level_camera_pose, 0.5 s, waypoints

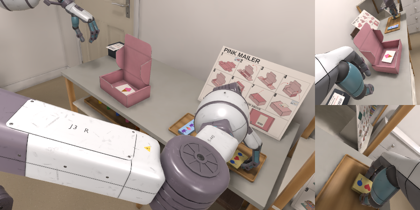R 364 616 522, -4 100 -4, 69 -1 -73, 45, tips 22 24 153, 30 89 154, 6 89 154. L -329 417 1074, 7 100 0, -100 7 7, 25, tips 21 -36 153, 30 -81 154, 6 -81 154. Base. Camera 641, 5 60 80, 100 -9 0
R591654380496600496569499427045t500500500i500500500m500500500 L418604519507600500400507507025t500500500i500500500m500500500 B500500500

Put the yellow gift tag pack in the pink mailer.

R589638382496600495574499433030t501514497i500490498m500495499
